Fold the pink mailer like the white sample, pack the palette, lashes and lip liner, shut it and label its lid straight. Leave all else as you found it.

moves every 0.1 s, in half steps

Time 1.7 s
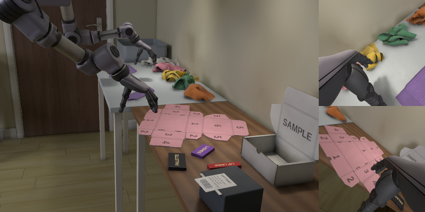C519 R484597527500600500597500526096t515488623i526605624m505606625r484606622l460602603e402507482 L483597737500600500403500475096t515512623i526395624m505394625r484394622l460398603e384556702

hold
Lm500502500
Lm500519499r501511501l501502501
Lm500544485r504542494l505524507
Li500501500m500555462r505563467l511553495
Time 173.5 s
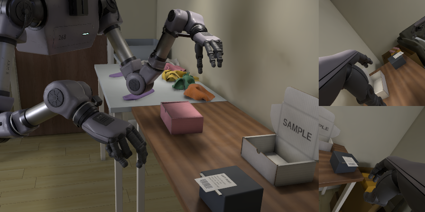C519 R486592418539592491578463449036t515521624i523572625m505572625r489540566l473538560e383592468 L545557523514591462469540586096t515512623i526395624m505393625r489460566l473463559e484586576

B507497485
hold
hold
hold
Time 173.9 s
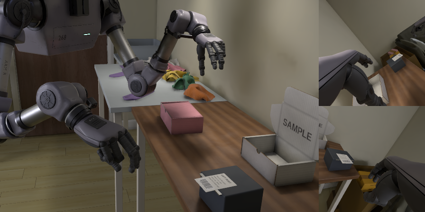C519 R484592415538592490576463447036t515521624i523572625m505572625r489540566l473538560e382592467 L545557518513591462471541587096t515512623i526395624m505393625r489460566l473463559e486586573

hold
hold
hold
hold
hold
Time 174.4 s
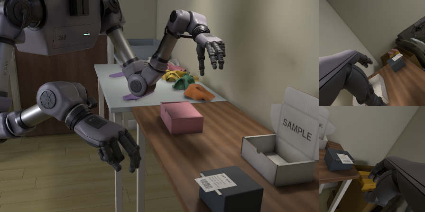C519 R484592415538592490576463447036t515521624i523572625m505572625r489540566l473538560e382592467 L545557518513591461471541587096t515512623i526395624m505393625r489460566l473463559e486586573

R502500500500498500500
R516500498496486496500
R533498495495472491500
R539496494495468487500
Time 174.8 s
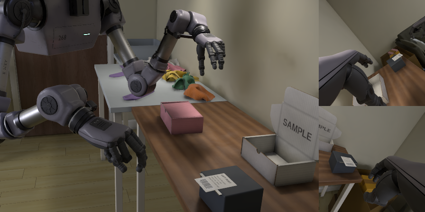C519 R489591415543590493581458459036t515521624i523572625m505572625r489540566l473538560e382591464 L545557519513591462471541587096t515512623i526395624m505393625r489460566l473463559e486586573

R541494492493466487500
R541496494493466487500
R541496494495466487500
R541496492495466487500
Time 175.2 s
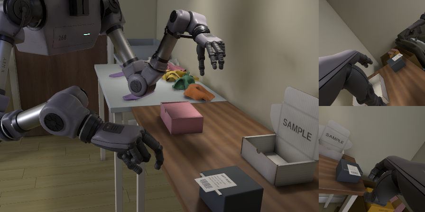C519 R498591414552586502584450482036t515521624i523572625m505572625r489540566l473538560e385587456 L545557518513591462471541587096t515512623i526395624m505393625r489460566l473463559e486586573

R541496492493464487500
R541496492493466487500
R541496494493466487500
R543496495495466489500
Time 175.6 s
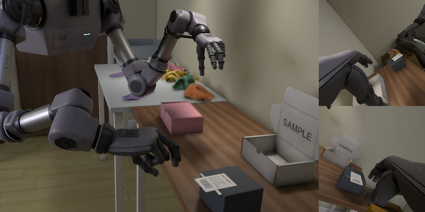C519 R506590413557582510582443503036t515521624i523572625m505572625r489540566l473538560e393583449 L545557518513591462471541587096t515512623i526395624m505393625r489460566l473463559e486586573

R543496495495466489500
R549504497493466487500
R556516500493470489500
R559534508497482494500
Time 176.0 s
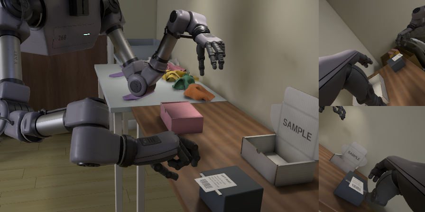C519 R518592413560577522573436526036t515521624i523572625m505572625r489540566l473538560e409578445 L545557518513591462471541587096t515512623i526395624m505393625r489460566l473463559e486586573

R555546516498492498500
R533536516
R512514505
hold
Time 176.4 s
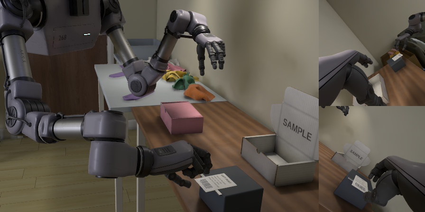C519 R524597415560577523572436527036t515521624i523572625m505572625r489540566l473538560e418577448 L545557518513591462471541587096t515512623i526395624m505393625r489460566l473463559e486586573

R498500498500500500500
hold
hold
hold
hold
